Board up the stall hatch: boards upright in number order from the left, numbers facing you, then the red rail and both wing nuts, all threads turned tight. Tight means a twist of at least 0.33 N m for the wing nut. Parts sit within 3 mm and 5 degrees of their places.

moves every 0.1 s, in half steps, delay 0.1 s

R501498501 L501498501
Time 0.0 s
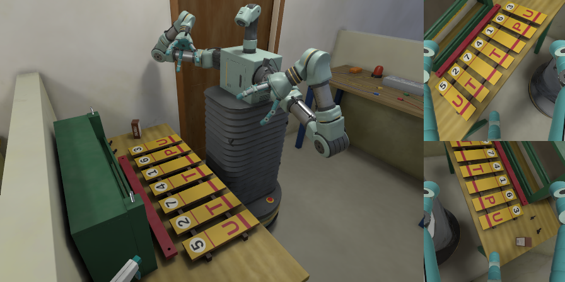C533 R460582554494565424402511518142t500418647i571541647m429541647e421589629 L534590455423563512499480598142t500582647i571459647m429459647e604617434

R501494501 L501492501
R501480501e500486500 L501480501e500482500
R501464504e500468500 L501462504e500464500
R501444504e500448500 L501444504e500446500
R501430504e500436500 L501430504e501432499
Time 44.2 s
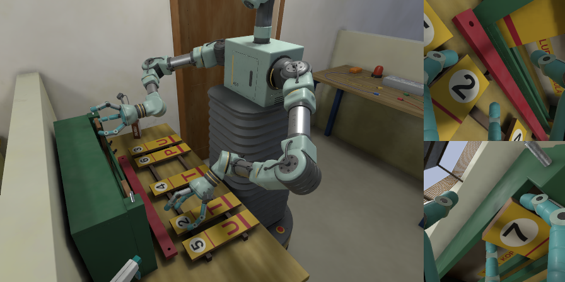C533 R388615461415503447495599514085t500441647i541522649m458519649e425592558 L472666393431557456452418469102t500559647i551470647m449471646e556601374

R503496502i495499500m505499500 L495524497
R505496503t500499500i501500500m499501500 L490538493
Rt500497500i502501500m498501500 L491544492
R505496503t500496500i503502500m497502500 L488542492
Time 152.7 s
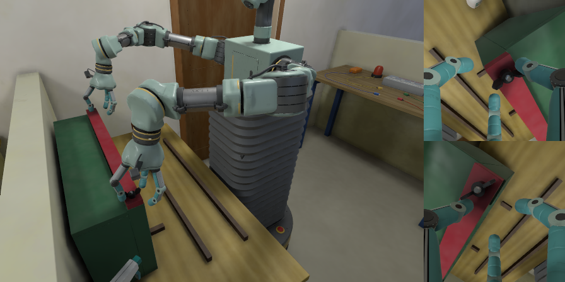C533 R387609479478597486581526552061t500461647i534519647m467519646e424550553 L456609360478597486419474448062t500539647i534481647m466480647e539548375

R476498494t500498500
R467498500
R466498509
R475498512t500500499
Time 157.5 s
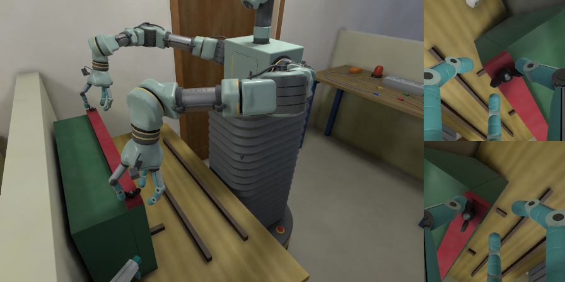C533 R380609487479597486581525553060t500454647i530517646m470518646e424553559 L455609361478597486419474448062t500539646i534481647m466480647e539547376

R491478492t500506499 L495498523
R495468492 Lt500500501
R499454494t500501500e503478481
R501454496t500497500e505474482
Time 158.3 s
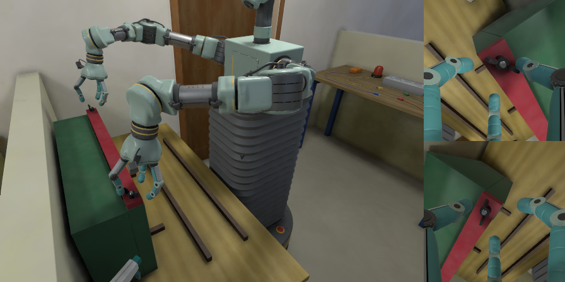C533 R378601484478597486582526552066t500459647i536521647m464521646e425548555 L454609365478597486419474448062t500540647i534481647m466480647e537547376

Lt500499499
hold
L506498513t500499499
L511498527
L520496535
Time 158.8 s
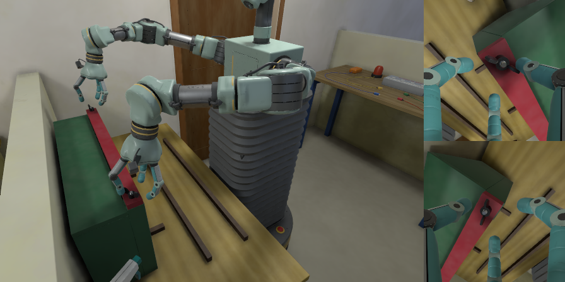C533 R377601484478597486581526552067t500459647i536521647m464521646e425548555 L454609366478597486419474448062t500540646i534481647m466480647e538547376

L529496533t500498500
L528496523e517490496
hold
hold
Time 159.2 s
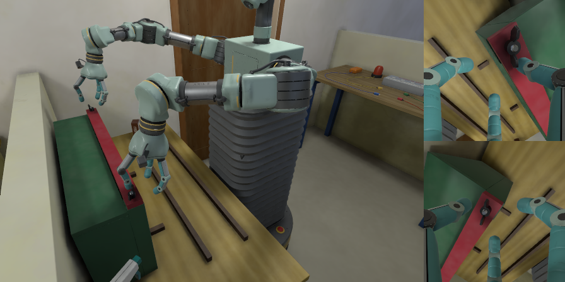C533 R377601484478597486581526552067t500459647i536521647m464521646e425548555 L458609370478596486419474448062t500539646i534481647m466480647e541545375

L505498503
hold
hold
L518496502
L532496502
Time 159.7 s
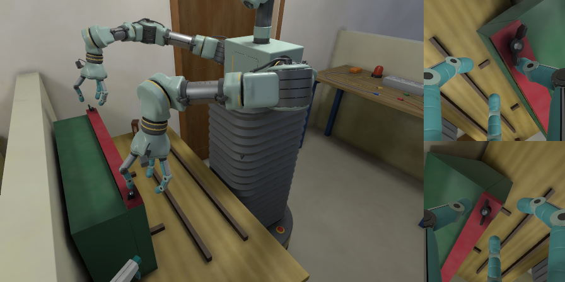C533 R377601484478597486582526552067t500459647i536521647m464521646e425548555 L458609370478597486419474448062t500539646i534481647m466480647e542545376

L540496493
L540498486
L530498484
hold
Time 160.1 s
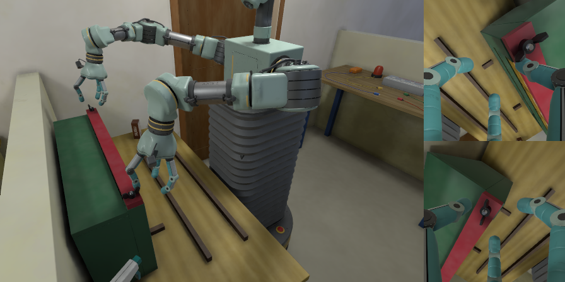C533 R377601484478597486581526552067t500459647i536521647m464521646e425548555 L463609370478597486419474448062t500539647i534481647m466480647e546545374

hold
hold
hold
Lt500500501
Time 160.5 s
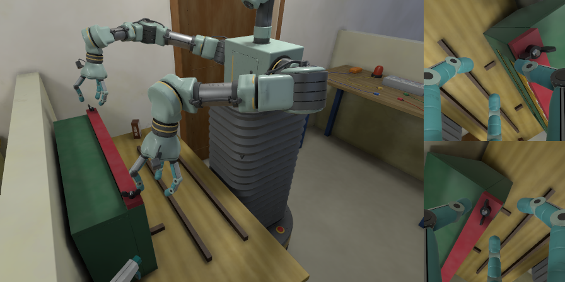C533 R377601484478597486582526552067t500459647i536521647m464521646e425548555 L464609368478597486419474448061t500538646i534481647m466480647e548545373

Lt500501501
hold
L501498498t500501500
Lt500501500
Lt500502500
hold
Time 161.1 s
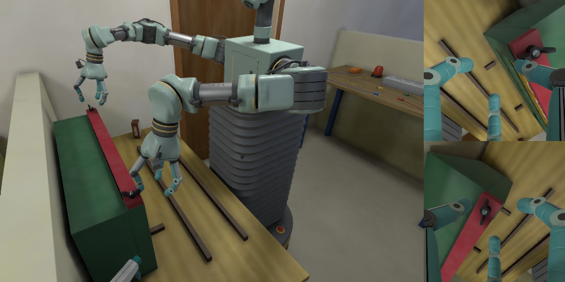C533 R377601484478597486581526552067t500459647i536521647m464521646e425548555 L464609368478597486419474448061t500538647i534481647m466480647e548545373

Lt500502500
hold
Lt500502500
hold
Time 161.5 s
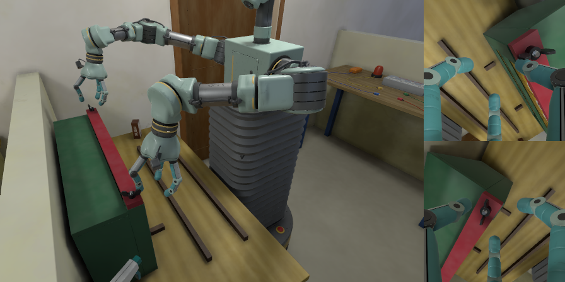C533 R377601484478597486581526552067t500459647i536521647m464521646e425548554 L464609368478597486419474448062t500539647i534481647m466480647e548545373

L506498494
L510498480
L509498468
L502498461t500501499
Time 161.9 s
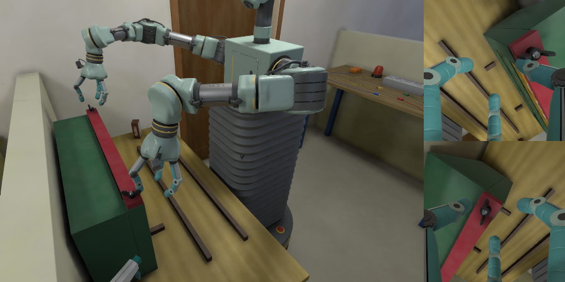C533 R377601484478597486581526552067t500459647i536521647m464521646e425548555 L465609366478597486418474448062t500540647i534481647m466480647e549546373

L496498466
L495498478
Lt500501500
hold
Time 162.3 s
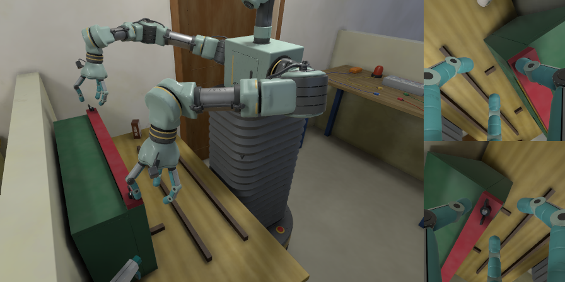C533 R378601484478597486581526552067t500459647i536521647m464521646e425548555 L465609361478597486419474448062t500539646i534481647m466480647e548547373

Lt500500501
hold
L500498500
L493498493
L483498486
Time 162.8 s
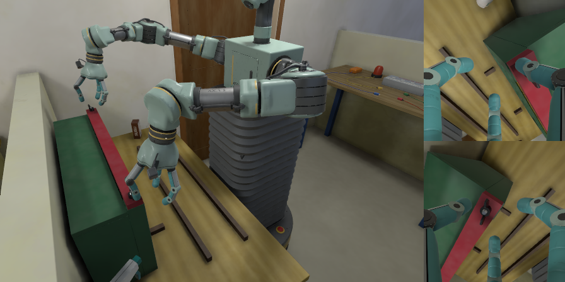C533 R378601484478597486581526552067t500459647i536521647m464521646e425548555 L464609361478597486419474448062t500539646i534481647m466480647e548547373

L473498487t500501501
L467498493t500502501
L475498498
hold
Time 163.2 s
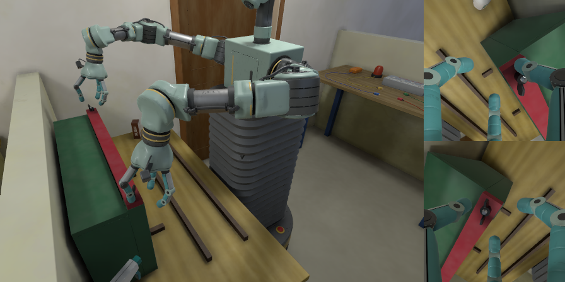C533 R377601484478597486581526552067t500459647i536521647m464521646e425548554 L461609359478597486419474448061t500538647i534481647m466480647e544548374

L496496502t500502500
hold
Lt500500499
hold
L495498504
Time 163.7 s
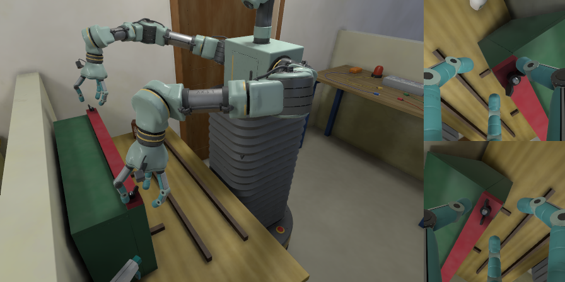C533 R378601484478597486581526552067t500459647i536521647m464521646e425548555 L459609359478597486419474448063t500540647i534481647m466480647e542548374

L483498508
L475498520
L473498530
L481498533e472494513
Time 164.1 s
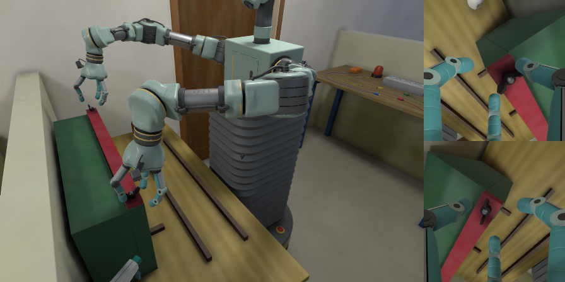C533 R378601484478597486581526552067t500459647i536521647m464521646e425548555 L456609360478597486419474448062t500539646i534481647m466480647e539548376

Lt500500501
L494496520
hold
hold
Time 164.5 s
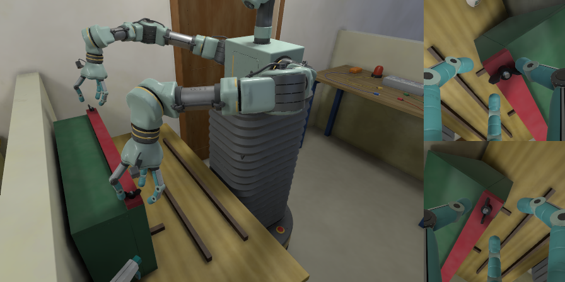C533 R378601484478597486581526552067t500459647i536521647m464521646e425548554 L455609362478596485419474447062t500539647i534481647m466480647e538547376

hold
L493498522
L493498529
L494498534
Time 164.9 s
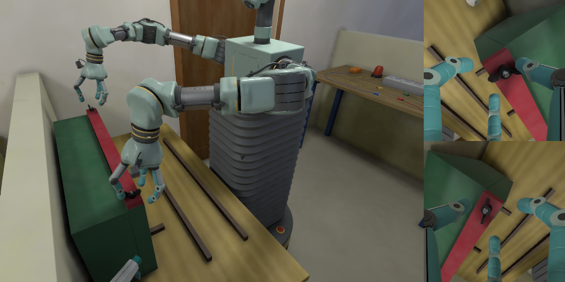C533 R378601484478597486581526552067t500459647i536521647m464521646e425548554 L455609362478596485420474447062t500539647i534481647m466480647e538547376

L498496537
L497496534t500498499
Lt500496499
Lt500494499
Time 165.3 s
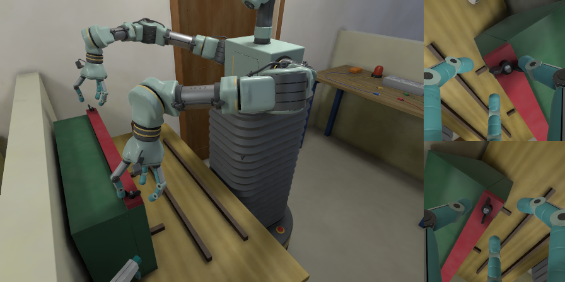C533 R378601483478597486581526552067t500459647i536521647m464521646e425548555 L455609364478596485420474446065t500544647i534481647m466480647e538546376

Lt500492499
Lt500491498
Lt500490498
Lt500490498
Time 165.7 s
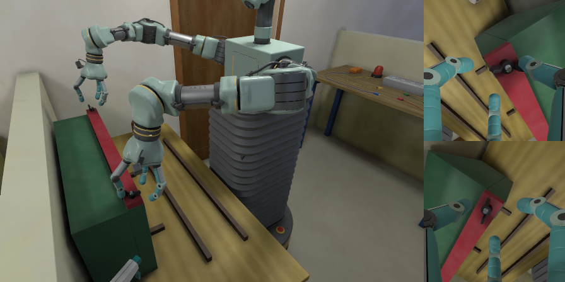C533 R378601484478597486581526552067t500459647i536521647m464521646e425548555 L455609364479597485420474445065t500544647i534481647m466480647e538546376

R510492511498500503500 L495496516t500492498i502499500m498499500
R525482521495500508500 L498496499
R544470536489500517500 L500496488
R565464547484500525500 L502492487t500493499i501499500
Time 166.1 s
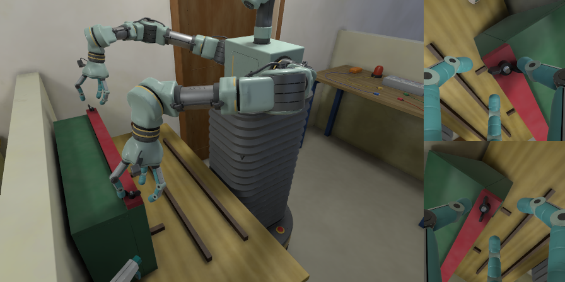C533 R380599486474595484580530551067t500459647i536521647m464521646e425547560 L455609363478597486420474446065t500540646i535480647m465480647e538547376

R577466555479500532500 L503484488
R582480553477500535500 L504474491t500497500
R579492551476500537500 L503464492t500499500
R578500548475500539500 L502454494t500502500
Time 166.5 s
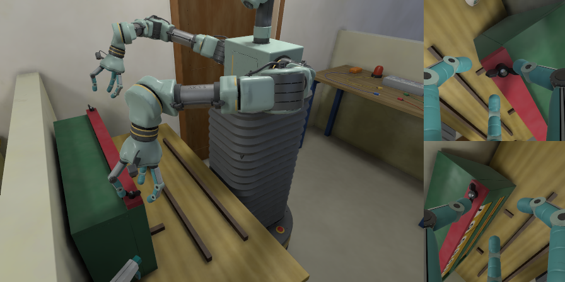C533 R391595494457586474573550546067t500459647i536521647m464521646e430548579 L455606361478597486419474448062t500535646i536479647m464480647e538546376

R575504546475498539500 L509452501498500503500t500505501
R573506545476498537500 L525454514495500508500t500505501
R566504541477498532500 L547458526489500517500e569474483
R555502533481500526500 L570458539484500525500t500502500e603472477
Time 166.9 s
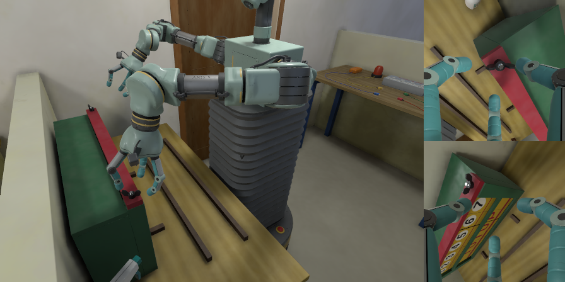C533 R401596500442573464562568540067t500459647i536521647m464521646e433553590 L456600362476596484419471448066t500540647i536479647m464480647e540544376

R540500523488500518500 L586468544479500532500e626486472
L591482547479500536500
L590496545478500538500
L586502544477502540500
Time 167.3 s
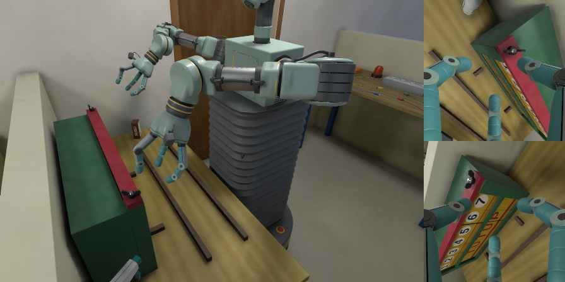C533 R407596504435564459554577535067t500459647i536521647m464521646e437558598 L470595369458586472427450453066t500542646i536479647m464480647e564542371

L584504543477502540500
L583504542478502538500
R503496502 L573502538480500535500
L559502531483500527500
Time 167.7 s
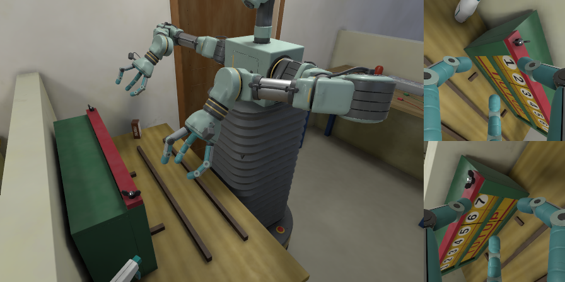C533 R406596504435564459554577535067t500459647i536521647m464521646e437558598 L481596374443573463438432461066t500542646i536479647m464480647e578548369

L541500522488500518500
hold
hold
hold
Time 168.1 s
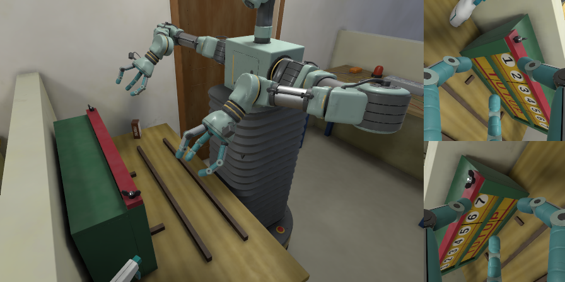C533 R407596504435564459554577535067t500459647i536521647m464521646e437558598 L487596377435564459446423465066t500542646i536479647m464480647e587553369

hold
hold
hold
hold
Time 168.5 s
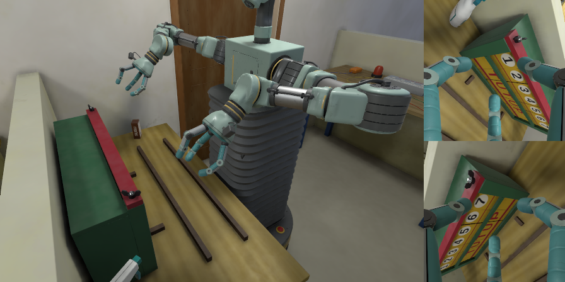C533 R407596504435564459554577535067t500459647i536521647m464521646e437558597 L487596377435564459446423465066t500542646i536479647m464480647e588554369

hold
hold
hold
hold
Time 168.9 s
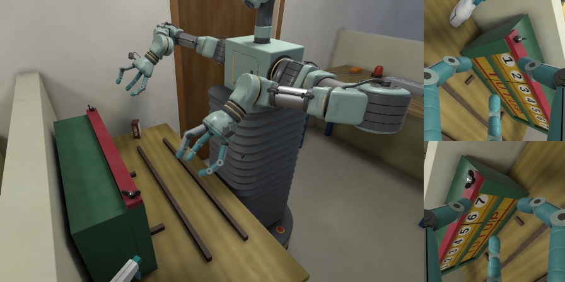C533 R407596504435564459554577535067t500459647i536521647m464521646e437558597 L487596377435564459446423465066t500542646i536479647m464480647e588554369

done
